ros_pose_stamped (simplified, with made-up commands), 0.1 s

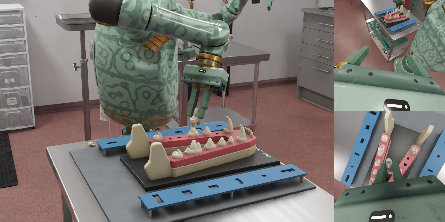R 212 -548 145, -22 -45 -87, -89 46 -1, 17. L 433 133 341, -18 -82 -54, -96 26 -8, 110. Base. Camera 184 -1660 531, -4 95 -32, 100 4 1
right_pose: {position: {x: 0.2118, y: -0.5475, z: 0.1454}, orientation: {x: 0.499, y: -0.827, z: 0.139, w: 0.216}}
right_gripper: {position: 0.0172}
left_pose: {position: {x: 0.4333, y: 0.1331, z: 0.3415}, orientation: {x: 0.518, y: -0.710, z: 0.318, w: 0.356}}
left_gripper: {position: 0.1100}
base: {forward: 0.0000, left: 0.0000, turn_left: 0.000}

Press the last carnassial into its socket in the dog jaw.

right_pose: {position: {x: 0.1876, y: -0.5384, z: 0.1431}, orientation: {x: 0.378, y: -0.890, z: 0.104, w: 0.235}}
right_gripper: {position: 0.0002}
left_pose: {position: {x: 0.4331, y: 0.1332, z: 0.3416}, orientation: {x: 0.518, y: -0.710, z: 0.318, w: 0.356}}
